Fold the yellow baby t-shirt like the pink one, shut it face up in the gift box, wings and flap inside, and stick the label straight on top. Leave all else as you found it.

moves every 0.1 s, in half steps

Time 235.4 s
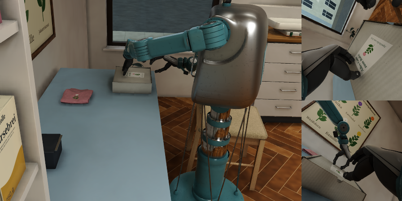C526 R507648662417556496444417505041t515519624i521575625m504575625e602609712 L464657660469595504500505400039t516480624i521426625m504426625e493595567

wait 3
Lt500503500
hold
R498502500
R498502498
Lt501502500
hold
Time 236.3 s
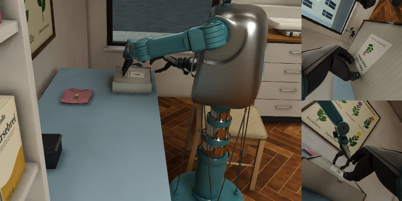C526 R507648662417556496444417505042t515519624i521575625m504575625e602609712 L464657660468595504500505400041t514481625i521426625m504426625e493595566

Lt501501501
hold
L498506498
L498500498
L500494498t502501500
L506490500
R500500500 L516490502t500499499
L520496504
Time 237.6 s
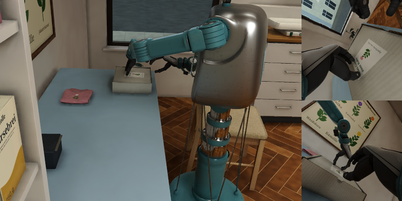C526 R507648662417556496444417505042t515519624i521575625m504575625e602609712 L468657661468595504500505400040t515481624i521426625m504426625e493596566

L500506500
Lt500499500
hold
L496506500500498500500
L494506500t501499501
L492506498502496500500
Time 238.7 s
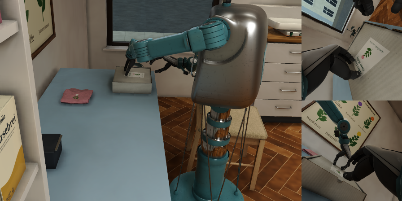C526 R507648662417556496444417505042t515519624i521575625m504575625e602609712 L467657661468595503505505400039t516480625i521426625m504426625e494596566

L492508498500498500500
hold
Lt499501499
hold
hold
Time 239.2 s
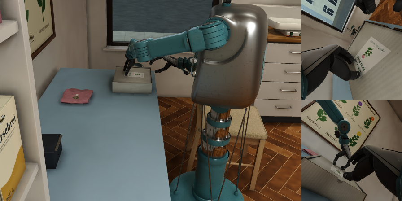C526 R507648662417556496444417505042t515519624i521575625m504575625e602609712 L467657661468595502506504400039t516480624i521426625m504426625e494596566

Lt499502500
R502498502t500498500i500502500m500502500 L500502498
R506494502 L504494498
R512488504t500496500i500504500m500504500 L512486498
R516484504 L522482501502502500500
R518484506t500495500i500504500m500505500 L534486501500506500500t500499500
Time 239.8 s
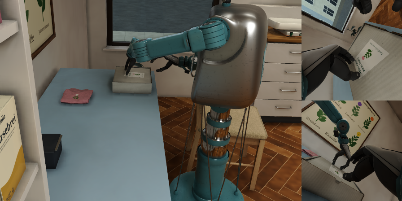C526 R509646663417556496444417505048t515515624i521579625m504579625e604607713 L469655660468595503505505400040t515481624i521426625m504426625e493595565

R520482506t500496500i500504500 L542488503500506500500
R522478511502500498500t500495500i500504500m500504500 L546492501500506500500
R522474511504498496500t500495500i500505500m500505500 L546496501e498498494
R522474513504496496500 L546500499500504500500
R522474513504494496500t500494500i500505500m500505500 L546504501
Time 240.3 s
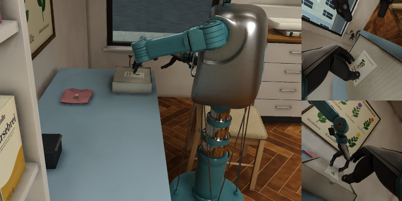C526 R515640665419558496442419503061t515509624i521585625m504585625e610600716 L481653661468595505501505400040t515480624i521426625m504426625e492595563

R522476513506494496500t500496500 L542510499
R522476513506496496500t500494500i500505500m500505500 L536512501
R520478512504496496500i500504500 L526512501
R516480512502496496500t500495500i500505500m500505500 L516512500
R510486508 L508514500
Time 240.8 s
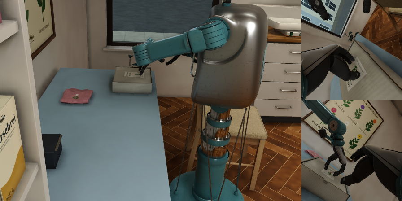C526 R520634668421561495439421497074t515502624i521591625m504591625e616591719 L489656660468595505500505400040t515480624i521426625m504426625e494599563

L504516500
R502498500502500500500 L502512500
R500500500
L496506500
L488506500t502500500
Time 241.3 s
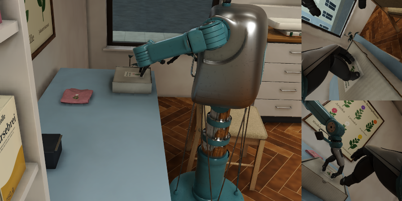C526 R521634668421561495439421496078t515500624i521593625m504593625e617590719 L490658661468595505500505400040t514481624i521426625m504426625e494600564

L480504500t502500501
L476506499
L476506497
L476506497
L480508498
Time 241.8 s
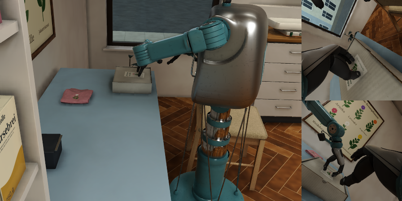C526 R521634669421561495439421496078t515500624i521593625m504593625e617590719 L485658661468595505500505400039t516480625i521426625m504426625e494599564

L488508498t499501500
hold
hold
L488508498t499502500
L480506498t499502500
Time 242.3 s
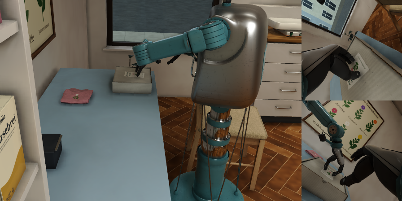C526 R521634668421561495439421496078t515500624i521593625m504593625e617590719 L483658661468595504500505400039t516480624i521426625m504426625e494599564

L474506497
L472506499
L470506499
L468506499
L464506497
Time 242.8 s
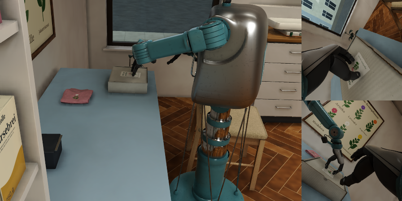C526 R521634669421561495439421496078t515500624i521593625m504593625e617590719 L477658661469595504500505400040t515481624i521426625m504426625e493597564

L464506497
L466506499
L466506499t499501501
L468504499e498490506
L470504497
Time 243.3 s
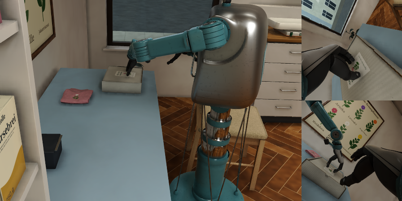C526 R521634669421561495439421496078t515500624i521593625m504593625e617590719 L469658661469595504500505400040t515481625i521426625m504426625e493595566

L474506497
L478506497t499500500
L486506498t500499500
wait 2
Lt500499499
hold
L496502500
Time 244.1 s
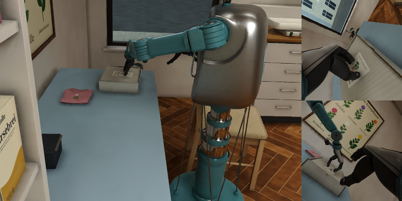C526 R521634669421561495439421496078t515500624i521593625m504593625e617590719 L466658661468595504500505400040t515481624i521426625m504426625e493595567

L496494500t500499500
L498482500
L502472498
L502464492t500504500i500497500m500497500
L502456484
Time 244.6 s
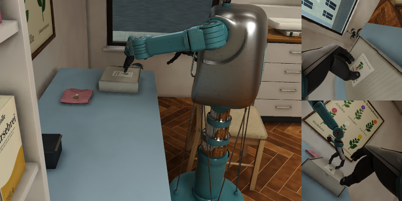C526 R521634669421561495439421496078t515500624i521593625m504593625e617590719 L466651660468595505500505400042t515482624i521424625m504424625e491592565

L505448472t500506500i500495500m500495500
L505442456t500505500i500495500m500495500
L505442446t500504500m500495500
L507446444498500498500t500506500i500494500m500494500e477464441
L507452444496500498500t501504500i500496500m500496500
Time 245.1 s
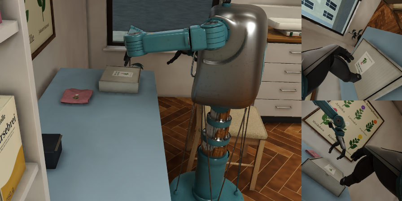C526 R521634668421561495439421496078t515500624i521593625m504593625e617590719 L468637647468595504500505400057t515489624i521417625m504417625e485585551

L507458442494500500500t501507500i500494500m500494500
L507462440494500498500t500503500i500497500m500497500
L505466440494500498500t500507500i500494500m500494500
L505470442t500503500i500497500m500497500
L505474444496500500500t500507500i500493500m500494500
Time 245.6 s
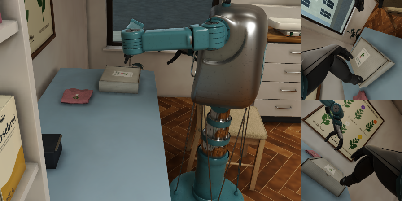C526 R521634669421561495439421496078t515500624i521593625m504593625e617590719 L469628632469595501500501400071t515496624i521410625m504410625e483579537

L505478448496500500500t500503500i500497500m500497500
L503484452496500500500t500506500i500495500m500494500
L503490466496500498500m500496500
L500496484
L500500496
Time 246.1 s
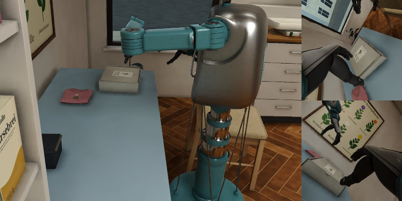C526 R521634669421561495439421496078t515500624i521593625m504593625e617590719 L470624623469595498500498400083t515503624i521405625m504404625e483576528

hold
hold
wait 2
L493514528502500500500t500499500i500501500
L489528556504500502500t500493501i500504501m500502500e497512550
L486536568504500502500t500498500i500502500
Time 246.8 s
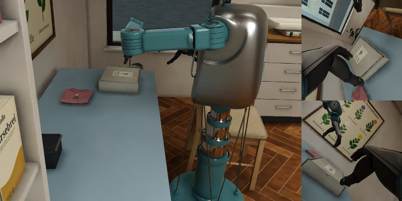C526 R521634668421561495439421496078t515500624i521593625m504593625e617590719 L469627628469595499500499400081t515501625i521406626m504404625e483577533

L487532564506500500500t500493500i500507500m500508500
L487532558506500500500t500496500i500501500m500502500
L487534554506500500500t500493500i500503500m500503500
L487536550506500502500t500500499m500502500
L487536546t500495500i500507500m500508500
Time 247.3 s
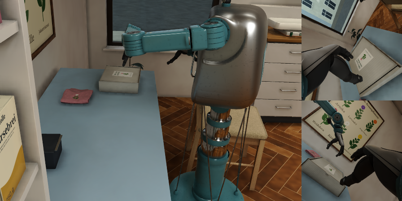C526 R521634669421561495439421496078t515500624i521593625m504593625e617590719 L465636644469595503500504400068t515493625i521411626m504410625e484584547

L489534544502502500500i500510500m500511500
L489536542502504500500t500493500i500511500m500511500
L487538540502504502500t500496500i500504500m500505500
L487538538500504500500t500495500i500505500m500505500
L487536534500504500500
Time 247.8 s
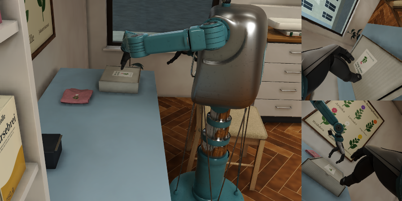C526 R521634669421561495439421496078t515500624i521593625m504593625e617590719 L462646655469595505497505400051t515488625i521421626m504421625e488589559

L489532530502504500500t500496500i500505500m500504500
L491532522502504502500t500496500
L494530514500504502500t500496500m500502500
L494526508t500498500i500502500
L496524506t500492499i500506499m500503500
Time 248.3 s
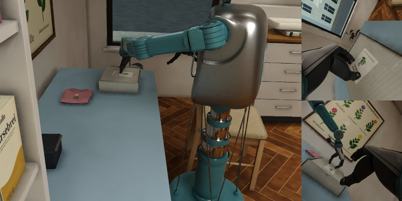C526 R521634669421561495439421496078t515500624i521593625m504593625e617590719 L460654660469595506494505400041t515482625i521427626m504426625e493593567

L498520504t500498500i500501500m500501500
L500516502i500498500m500499500
L500514500
L500510500m500499500
hold
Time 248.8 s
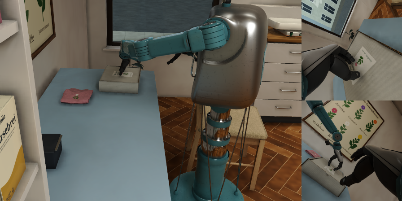C526 R521633668421561495439421496078t515500624i521593625m504593625e617590719 L460658661469595507494505400039t514480624i521426626m504426625e494595568

L498508498
hold
L498508498
L502508498
L508508498500498498500t502501500
L514508498e496496494
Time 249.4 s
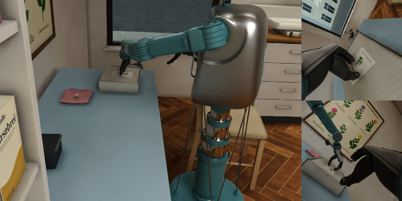C526 R521634669421561495439421496078t515500624i521593625m504593625e617590719 L461658661469595506495505400039t513480624i521426626m504426625e494595568

L518508498500498500500
L520508498500496500500t504501500
L522508499
L524506499500496498500t505500501
L524506499
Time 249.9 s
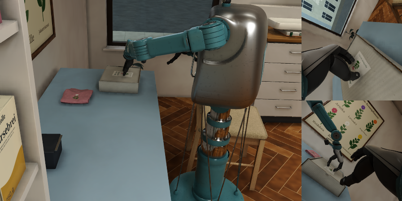C526 R521634669421561495439421496078t515500624i521593625m504593625e617590719 L466658661468595505498505400040t513481624i521426626m504426625e493594566

L524506499500496498500t505500501
L522506499t506500500
L522506499500496500500
L520508498
L518508498t505500500
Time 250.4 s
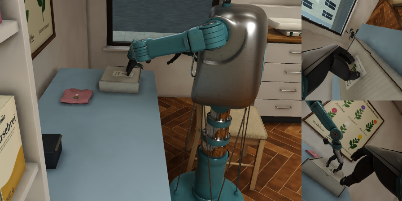C526 R521634669421561495439421496078t515500624i521593625m504593625e617590719 L471658661468595504500505400039t515480624i521426626m504426625e493595565

L514506498500498498500
L508506498
L504506500
hold
hold
R502500512500506500500 L508506498502498500500
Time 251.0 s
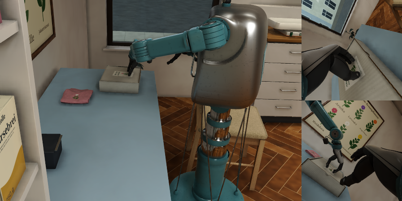C526 R521634669421561496439421496078t515500624i521593625m504593625e617590719 L472658661468595504501504400039t515480624i521426626m504426625e493596565

R503500524500512500500 L514506498502496500500
R505498532500518500500 L518506500500496498500t505501501
R507496534500520500500 L520506500500496498500
R507498538500522500500 L522506501500494498500
R507498542500524500500 L524506501500494500500
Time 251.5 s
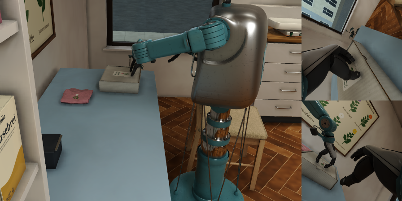C526 R523633678422561509439421507078t515500624i521593625m504593625e619588719 L476658660468595503505504400040t515481625i521426626m504426625e493597565

R507496544500526500500 L526506501500492500500
R507496544500526500500 L526506501502490498500
R507498542500524500500 L524504501502490498500
R505498538500522500500 L524504503500490500500
R505498532500520500500 L524504503t504500500
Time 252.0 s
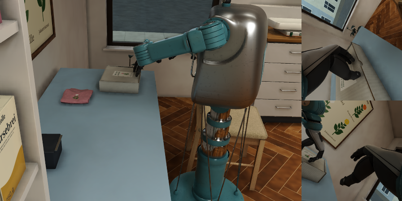C526 R525632690425561525442421520078t515500624i521593625m504593625e619588719 L482658661468595500512504401040t516481625i521426626m504426625e495599565

R503498526500516500500 L526504501502496500500
R502498516500510500500 L524504501e502502500
L524504501
L524502501500500498500t503500500
L524502501
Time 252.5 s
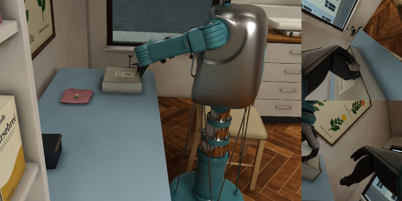C526 R525632693427562530443421524078t515500624i521593625m504593625e619588719 L488658661468595500513505401039t516480625i521426626m504426625e495600566

L524502501
L522502501t502501500
L520502500
L520502500
L518502500t501501500
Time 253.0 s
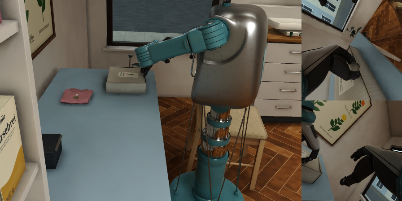C526 R525632693427562530443421524078t515500624i521593625m504593625e619588719 L493658661469595501513505401039t516480624i521426626m504426625e496601566

L516502500
L514502500
L512502500
Lt501500500
L502502498
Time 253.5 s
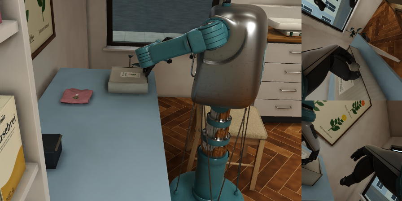C526 R525632693427562530443421524078t515500624i521593625m504593625e619588719 L496658661469595501513505401039t516481624i521426626m504426625e497602567

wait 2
Lt500501500
L498498500
L498490500i500499499
L496478498
L494470498i500499500
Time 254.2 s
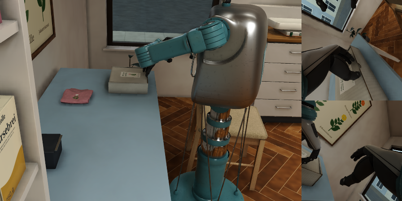C526 R525632693427562530443421524078t515500624i521593625m504593625e619588719 L496656661469595501513505401040t516481624i521426625m504426625e496601566

L492462492t499503500i500497501m500497500
L490454484500504500500
L487446470500506500500t499506500i500495500m500494500
L481440456500506500500t500505500i500495500m500495500e467460455
L477438443498506500500m500496500
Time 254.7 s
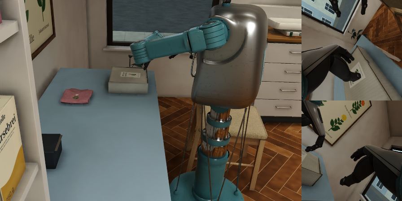C526 R525632693427562530443421524078t515500624i521593625m504593625e619588719 L492643655469595502510505401050t515486624i521420626m504420625e490594560

L477442437498506500500t500506500i500494500m500494500
L479446438498506500500t500504500i500496500m500496500
L479452436496506500500t500508500i500493500m500492500
L479458436494504500500t500503500i500497500m500497500
L477462435494504498500t500508500i500493500m500493500
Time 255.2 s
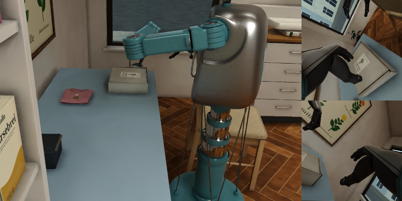C526 R525632693427562530443421524078t515500624i521593625m504593625e619588719 L487630638468595501505503400066t515494624i521413626m504412625e484585543

L479468436494504498500t500504500i500497500m500497500e491466438
L481472438494504500500t500508500i500492500m500492500
L483476442494504500500t500504500i500497500m500496500
L485482450496504498500t500507500i500493500m500493500
L489488464
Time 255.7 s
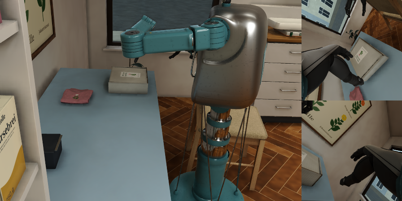C526 R525632693427562530443421524078t515500624i521593625m504593625e619588719 L482623622469595499501499400082t515502624i521405626m504405625e483579528

hold
hold
L500500500
hold
hold
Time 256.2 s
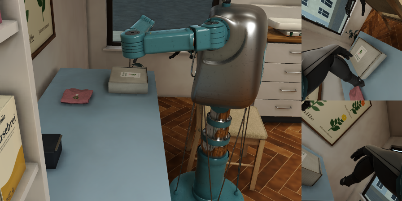C526 R525632693427562530443421524078t515500624i521593625m504593625e619588719 L481622620469595498500498400089t515505624i521401626m504401625e483578526

hold
hold
hold
hold
hold
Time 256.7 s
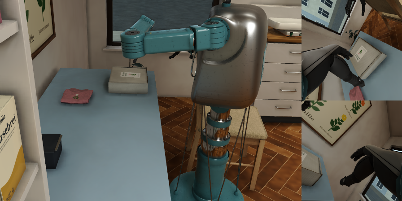C526 R525632693427562530443421524078t515500624i521593625m504593625e619588719 L481622620469595498501498400089t515505624i521401626m504401625e483578526

hold
hold
